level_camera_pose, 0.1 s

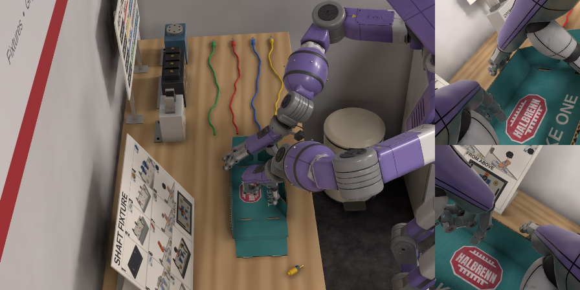R 33 1457 1440, 0 99 -11, -100 0 -4, 96, tips 15 -37 105, 27 143 97, 5 145 110, -18 145 98. L 28 1458 1346, 0 100 0, 85 0 -52, 52, tips 14 -1 124, 15 -93 125, 6 -44 74, -10 -40 66. Base. Camera 1498, -4 68 73, 100 6 0
R508864610500599489400500496096t500500500i500500500m500500500r500500500 L507865586500600500585500448052t500500500i500500500m500500500r500500500 B500500500

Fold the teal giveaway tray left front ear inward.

R508868610497599489400496496096t500501500m500498502 L506862586500600500585500448052t502500500
